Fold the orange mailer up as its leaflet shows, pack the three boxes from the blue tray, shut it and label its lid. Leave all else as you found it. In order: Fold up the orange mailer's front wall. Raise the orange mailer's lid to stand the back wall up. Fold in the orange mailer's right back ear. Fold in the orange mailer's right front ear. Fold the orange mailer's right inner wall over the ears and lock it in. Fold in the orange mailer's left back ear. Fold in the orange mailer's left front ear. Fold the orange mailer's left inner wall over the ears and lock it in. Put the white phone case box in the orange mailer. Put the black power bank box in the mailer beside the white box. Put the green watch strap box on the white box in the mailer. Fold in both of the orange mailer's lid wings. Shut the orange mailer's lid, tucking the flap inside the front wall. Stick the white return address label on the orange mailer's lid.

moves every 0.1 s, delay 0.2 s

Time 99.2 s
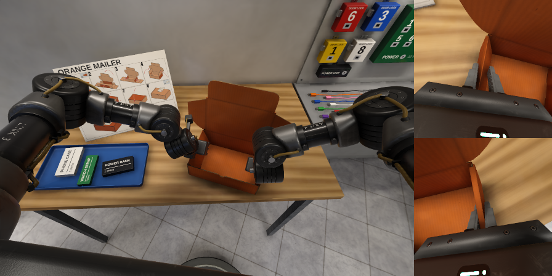C552 R549666344517584551595499469009e587572319 L491662364521581554595497469023e419576335 E507553

L496507502499500502500
hold
hold
hold
hold
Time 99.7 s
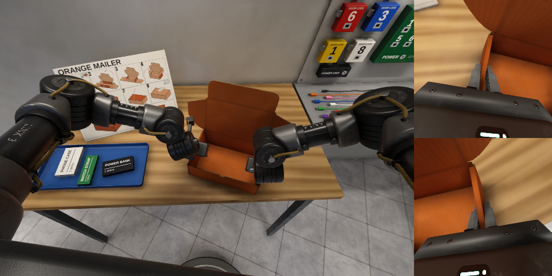C552 R549666344517584551595499469009e587572319 L490663364518582555595499469013e420577335 E507553

L498503501
L499501501
hold
hold
L499501501
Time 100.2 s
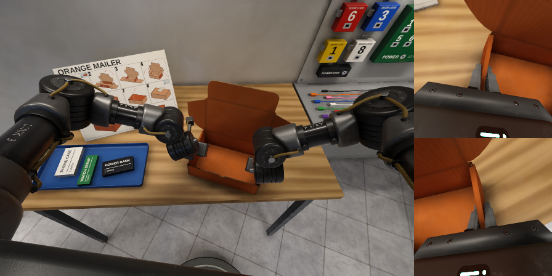C552 R549666344517584551595499469009e587572319 L490663364518582555595499469010e420577335 E507553

L500503501
L500506501
L500508501
L500511501
L500513501
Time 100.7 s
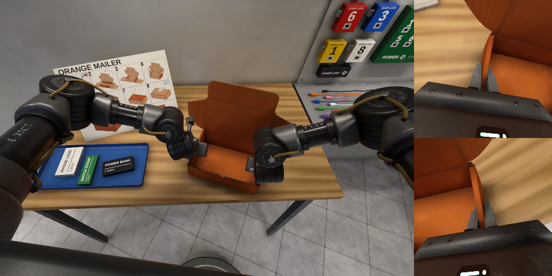C552 R549666344517584551595499469009e587572319 L490663365518582554595500469009e420577335 E507553

L500516501
L500518501
L500520500e506508499
L500521500
L500522500
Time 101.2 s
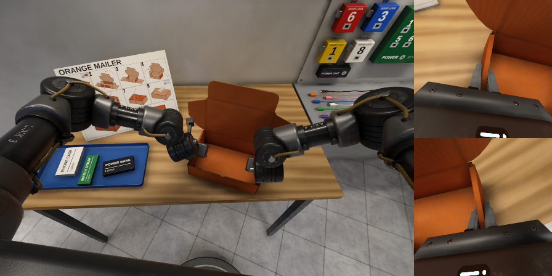C552 R549666345517584551595499469009e587572319 L490664365518581556595500469009e421577336 E507553

hold
hold
hold
hold
L500517501
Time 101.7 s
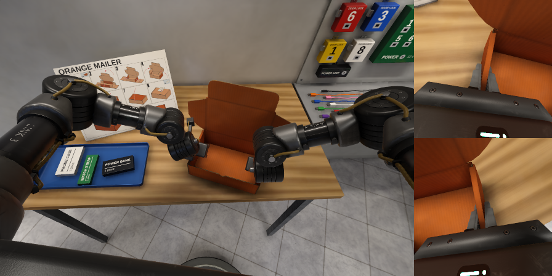C552 R549666345517584551595499469009e587572320 L490665365517582554595500470010e421577336 E507553

L500511501
L500507501
L500510501
L500515501
L500518501
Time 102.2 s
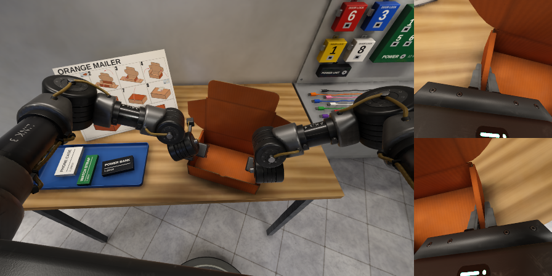C552 R549665344517584551595499469009e587572319 L490665365517582554595500470009e421577335 E507553

L500520501
L500521501
L500522501
hold
hold
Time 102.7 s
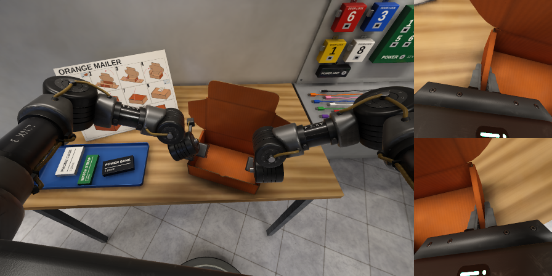C552 R549666345517584551595499469009e587572320 L490666365517583553595500469010e421578336 E507553

hold
R501503503 L499512501501499500500
R499503505 L496505502
R491503512501496499500 L487504504501497500500
R482503519501494500500 L477503506501495500500
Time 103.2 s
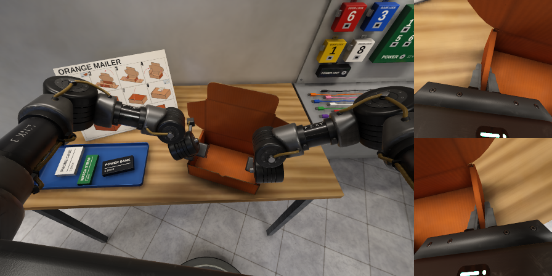C552 R549665344518584551595499469009e586572319 L490666364517583552595500470010e421577335 E507553

R477503522501493500500 L472503506501494501500
R476503522501493500500 L471503507501493501500
R475503523501492500500e483497503 L472503507501493500500
R476503523501492500500 L472503507501493500500
R476503522501493500500 L472503506501493501500
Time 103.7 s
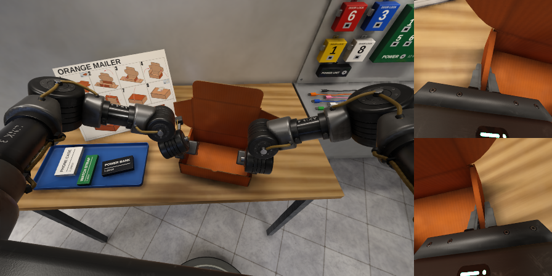C552 R538666354511584553598499482009e582571320 L477666367510584554598500481010e412577334 E507553

R475503521501493500500 L472503506501493501500
R475503522501493500500 L472503507501493501500e485499496
R477503520501493500500 L474503506501493501500e487498497
R485503513 L482503504e492498498
R494503506
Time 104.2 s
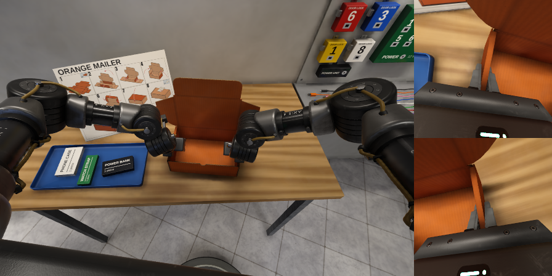C552 R526666365504584554600499494009e573570322 L463666370503584554600500494009e404576332 E507553

hold
hold
R500500504504499500500 L499501502503500500500
R501498507505499500515 L499498502505499500515
R501498507505499500500
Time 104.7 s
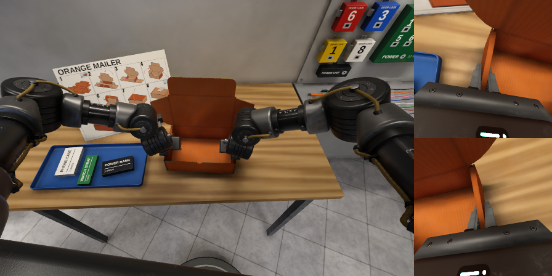C552 R524666366503584555600499496009e572570322 L462666370502583555600500495009e403575331 E507553

hold
hold
R501499500501500500515 L500499499501501500516
R501490496500500500500 L499489495500500500500
R501478490498500500510 L498477489497500501512
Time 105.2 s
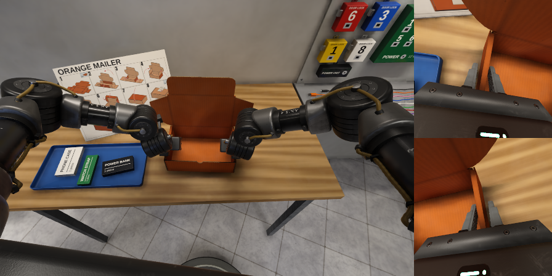C552 R525664367502582558600500496038e573569322 L462665370502582557600500496038e403575331 E507553

R502465482492501501500 L496464482491500501500
R505460477486502503500e512465502 L489460476486500501506
R510468480486504506500 L471471480488499501500
R514479487488507509500 L454488487492498501505e459482485
R515488493490510512500 L446499492494497500500
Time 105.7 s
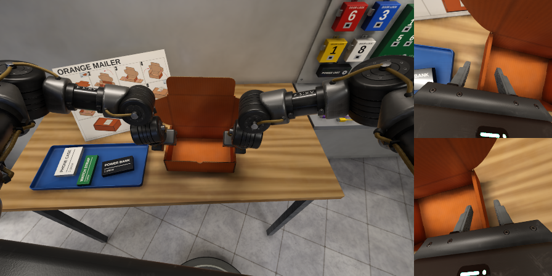C552 R527648359500590544600504493048e580556323 L455649361501589545600501496056e397564331 E507553

R516492496491511513503 L444501494496497500505
R517494496492511513500 L444503494496497500500
R518493496492511513500 L444502494496498500505
R517493497492511513500 L445502494497498500500
R517493497492510513500 L445502495497498500506e465493465
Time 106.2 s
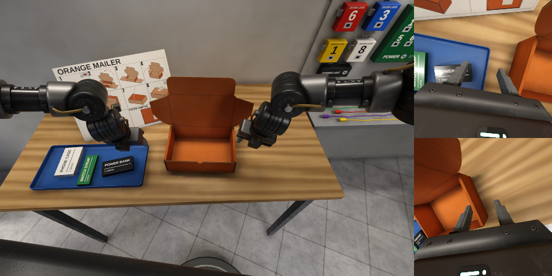C552 R536643356486594531593523472051e599555317 L426649357500593537600500501071e372561315 E507553

R517493497493511513500 L444503495497497500500
R517493497493511513500 L446502495497497500505
R517494497492511513500 L445502494497498500500
R517493498492510513500 L445502494497498500505
R516493498493510513500 L445503494497497500500
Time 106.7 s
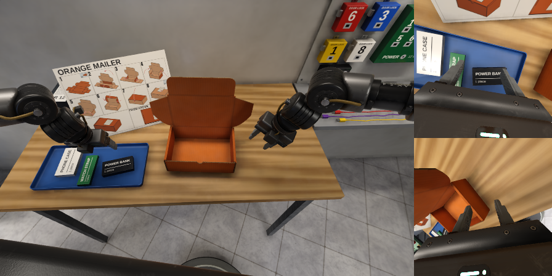C552 R545640354469592522578538450051e616557308 L397651354498595531600500505082e355558297 E507553

R517492498493511513500 L445503495497497500506
R517493498493511513500 L445502495497498500500
R517493497493511513500 L450501495497498500500
R517492498492511513500 L468501497
R516493498492510512500 L489500499
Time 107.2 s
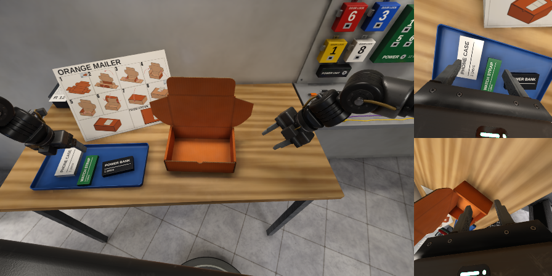C552 R554636353451585518555547431051e629561297 L368652351497597526600500509093e348557283 E507553

R510495500496506508500
hold
R500500500
hold
hold
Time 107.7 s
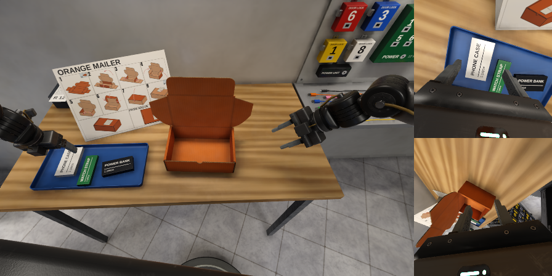C552 R558634352443580518543548423051e633562292 L365652351497597525600500510093e347557282 E507553

hold
R501500499
R501500498
hold
hold
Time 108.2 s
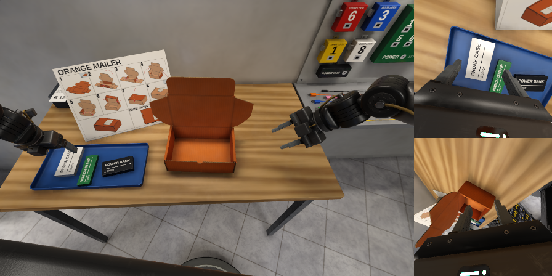C552 R558634352443580518543547423051e634562292 L365652351497597525600500510093e347557282 E507553

hold
L496519502499500500494
L492537503498501500500e508511515
L493540502e508512514
L497532502e507511511
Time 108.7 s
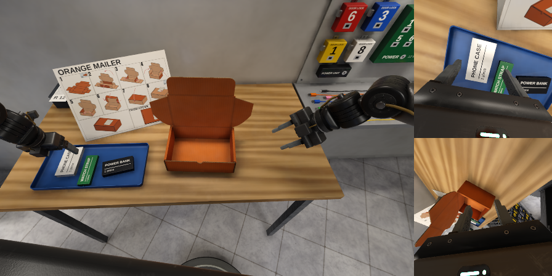C552 R558634352443580518543548423051e634562292 L363660352497597524600500509093e349559286 E507553

L500524500
L500517498
L500509499
L500502500500500500495
hold
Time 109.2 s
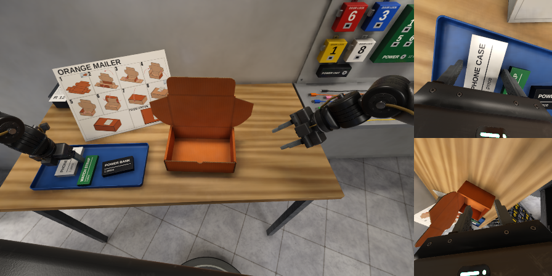C552 R558634352443580518543547423051e634562292 L363671352497597524600500509087e352564290 E507553

L500500500500500500494
hold
L500499500500500500494
hold
L500500500500500500494
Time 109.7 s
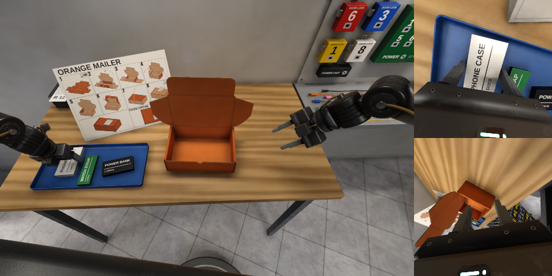C552 R558634352443580518543547423051e634562292 L363671352498597523600500509070e352564290 E507553

hold
L500498499501500500494
L500488499
L500477500
L501472500
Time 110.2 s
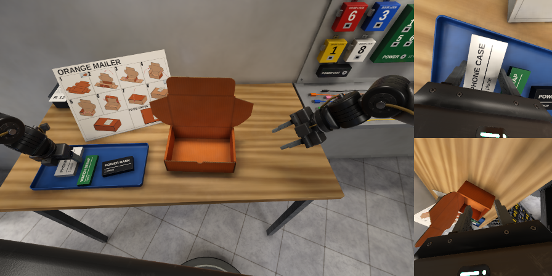C552 R558634352443580518543547423051e634562291 L363669352497597524600501509069e351563288 E507553

L501474500
L500483500
hold
hold
hold
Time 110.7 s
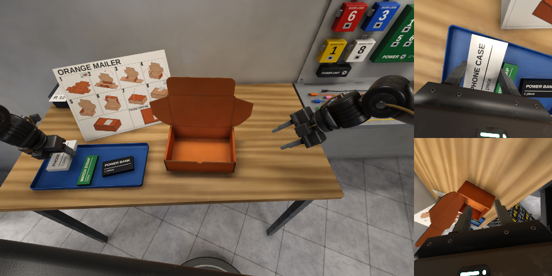C552 R558634352443580518543547423051e634562292 L363659352497597524600500509069e349559285 E507553

hold
L522495496
L544490492499501501500
L553488491499502503500
L553489491500502503500e509496519
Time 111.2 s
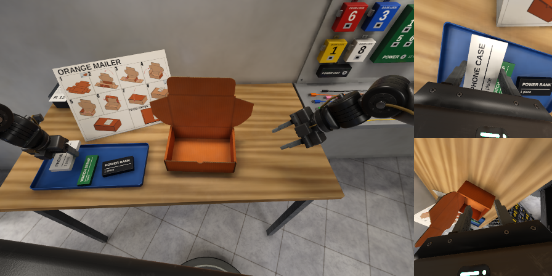C552 R558634352443580518543547423051e634562292 L372658350497597524600501508069e350559287 E507553

L554489491500502502500
L552489492
L551489496499502502500
L552490502499502503500
L549490515500502503500
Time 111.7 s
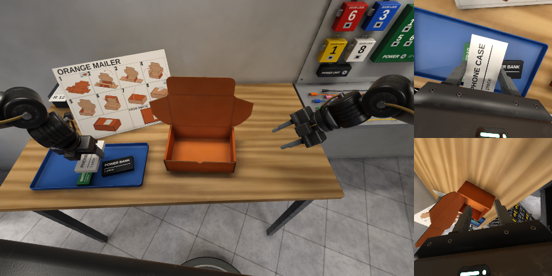C552 R558633352443580518543547423051e634562292 L400651346494597524600505505069e358558300 E507553

L545491527500502503500
L540493534499503503500
L539495535499502503500e545495537
L542496525500501503500e549487535
L548496512501501503500e555478534
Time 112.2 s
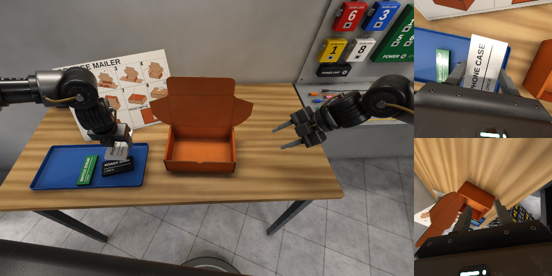C552 R558634352443580518543547423051e634562291 L423647360489597523599511501069e379557322 E507553

Re500497500 L552498500501501503500e557484530
L554498494e556487524
L555499494500500499500e551493518
L553501497500500496500e542500513
L554501500499501494500e536504509
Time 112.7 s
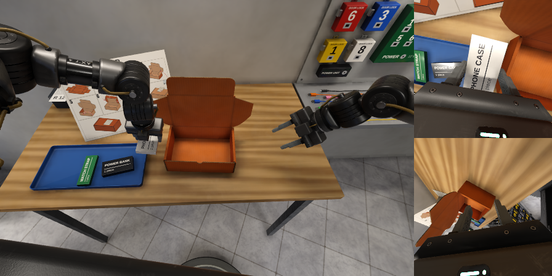C552 R558634352443580518543547423051e633562292 L450647362486596524599514500069e408550336 E507553

L555502502499501493500e533506507
L550512502500501493500e530514504
L542525502501501493500
L526536502501501495500e513533499
L511540502500501496500
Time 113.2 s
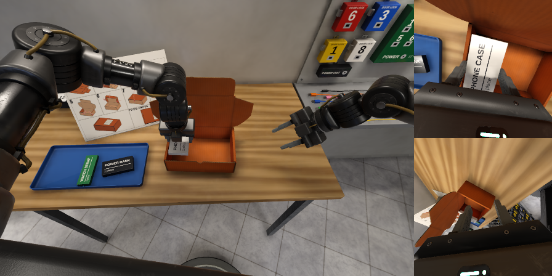C552 R558634352443580518543548423051e633562292 L477652362497597523600503499069e426556339 E507553

L502539501500500498500
L499533500
L499522499
L500513499
L500505500
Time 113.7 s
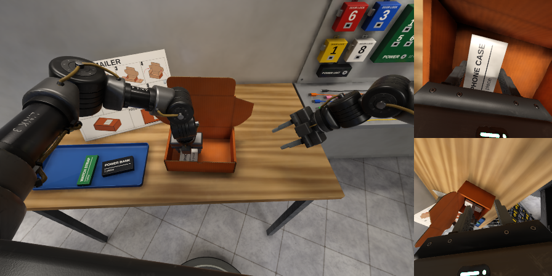C552 R558634352443580518543547423051e634561292 L480670363500597523600500498069e429570337 E507553

hold
hold
hold
hold
L499500500500500500511
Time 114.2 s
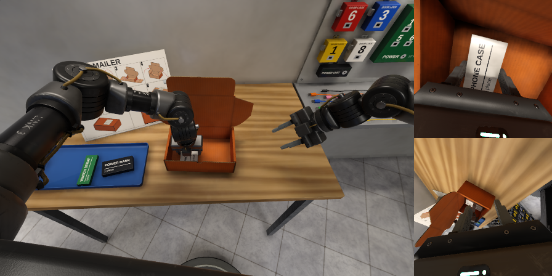C552 R558634352443580518543547423051e634561292 L480671363500597524600500498069e429571337 E507553

hold
hold
hold
L500489499
L500468499
L496453499500500501500
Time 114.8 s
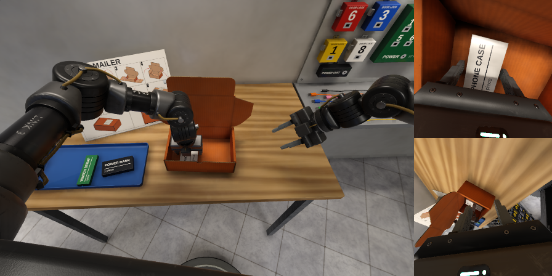C552 R558634352443580518543547423051e634561292 L480671363500597524600500498080e429570337 E507553

L489450496500501503500
L478458494500504502500
L465471492500509500500
L455485491499513497500e442485488
L451494491499516495500e432492481
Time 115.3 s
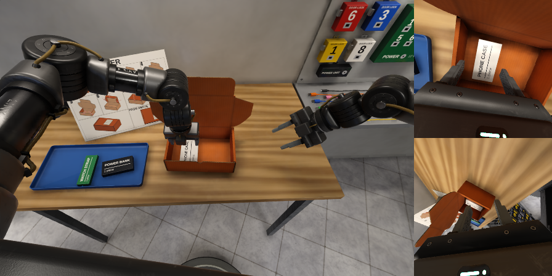C552 R558634352443580518543548423051e633561292 L473649361499597524600502494080e416555338 E507553

L451498491499517494500e430496475
L453500490499517495500
L459499490499517496500
L465500491500517497500
L469502493500518499500
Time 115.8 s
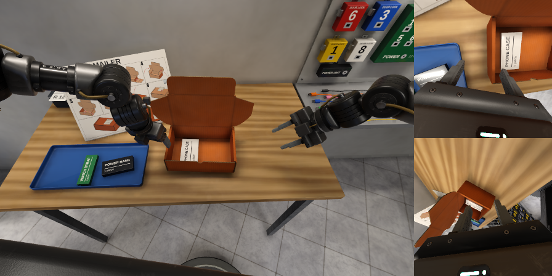C552 R558633352443580518543547423051e634561292 L449646356514597521594494465080e384552325 E507553

L472503494501518500500
L475503494501518501500
L476503494501518502500
L478503495501518502500
L478503495501517501500
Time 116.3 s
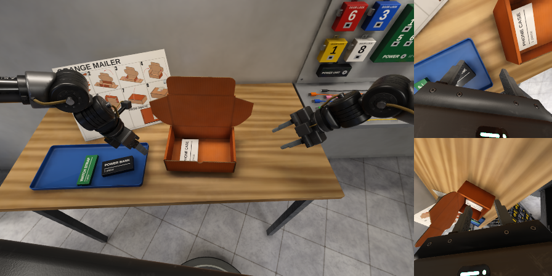C552 R558633352443580518543547423051e634561292 L433647352521596516577493436080e369552314 E507553

L478503494501518501500
L478503494501518502500
L478503495501518502500e491494489
L478503495501517502500
L478503494501518502500
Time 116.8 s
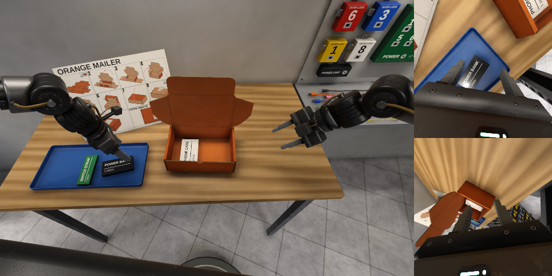C552 R558633352443580518543547423051e634561292 L421649349523597510552497415080e363552307 E507553

L478503494502518502500
L482503496501514501500
hold
L498500499500501500500
hold
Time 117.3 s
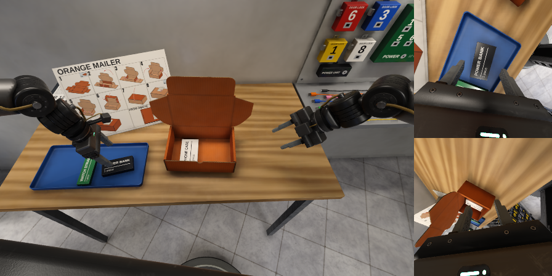C552 R558633352443580518543547423051e634561292 L411651347523597506526499403080e360551303 E507553

hold
L502520500500501500494
L502539499501502500500
L501542499
L500533500500501500496
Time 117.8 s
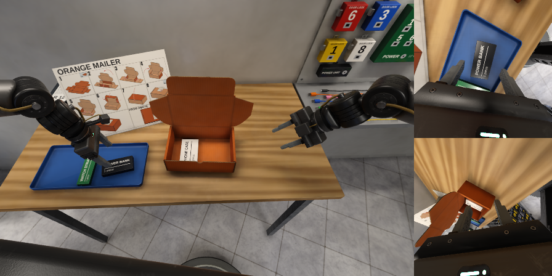C552 R558633352443580518543548423051e634561292 L411656347523597505525500403074e361555305 E507553

L500524500
L501516499
L500508499
L500503500
hold
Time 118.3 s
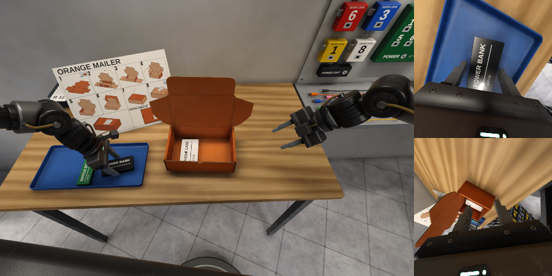C552 R558633352443580518543547423051e634561292 L411670346523597505523500403070e364562308 E507553

L500500500500500500494
hold
hold
hold
L500500500500500500494
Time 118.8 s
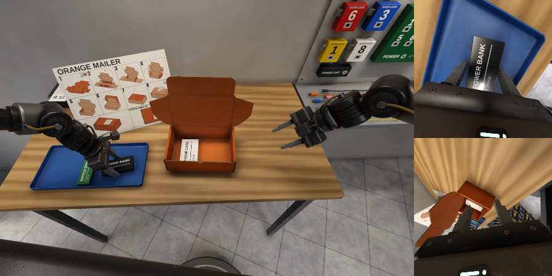C552 R558634352443580518543547423051e634561292 L411671346523597505523500403064e364562308 E507553

hold
L500500500500500500494
hold
L500498500
L500488500
L500477500e494485495
L500471500e493482494
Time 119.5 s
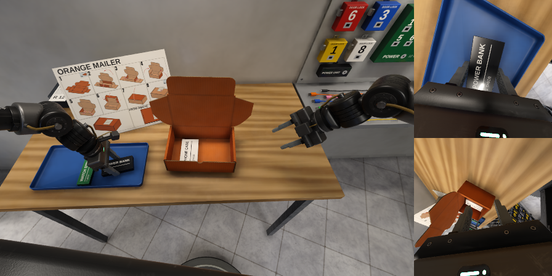C552 R558634352443580518543547423051e634561292 L411669346523597505523500403060e364561307 E507553

L500473499e494485495
L500483500500500500500e496492496
Le499496499
L500499500
hold
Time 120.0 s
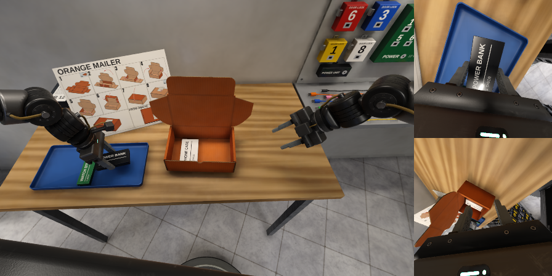C552 R558634352443580518543548423051e634561292 L411659346523597506523500403060e361555305 E507553

L502499500500499500500
L510495502500492499500
L518492504499485499500
L523490506499482498500
L523491506499482498500
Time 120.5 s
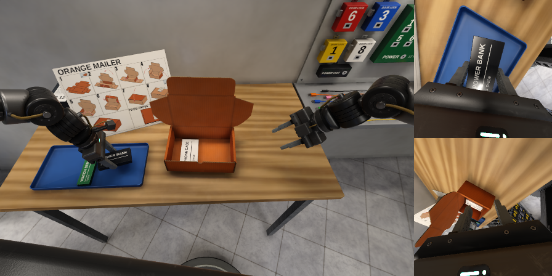C552 R558634352443580518543547423051e634562292 L415657347523597508534499406060e362555306 E507553

L523490506499482498500
L522490505499481498500
L522490505498481498500
L523491505498482498500
L523490506499482498500
